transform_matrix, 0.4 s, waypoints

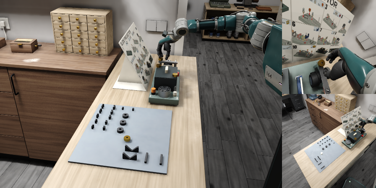R 359 -660 128, 2 1 -100, 51 -86 0, 31, tips 15 23 124, 24 70 126, 6 69 125, -10 40 66, -21 39 59. Base. Camera 671 782 695, -11 -87 -49, -99 11 2
matrix: 0.858 0.513 0.017 0.359 0.513 -0.858 0.008 -0.660 0.019 0.002 -1.000 0.128; gripper: 0.031; thumb: 0.015 0.023 0.124; index: 0.024 0.070 0.126; middle: 0.006 0.069 0.125; ring: -0.010 0.040 0.066; little: -0.021 0.039 0.059
base: 0.000 0.000 0.000

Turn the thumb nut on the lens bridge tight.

matrix: 0.858 0.513 0.014 0.404 0.513 -0.858 0.006 -0.640 0.015 0.002 -1.000 0.128; gripper: 0.032; thumb: 0.015 0.024 0.125; middle: 0.006 0.071 0.125; ring: -0.010 0.040 0.065
base: 0.000 0.000 0.001
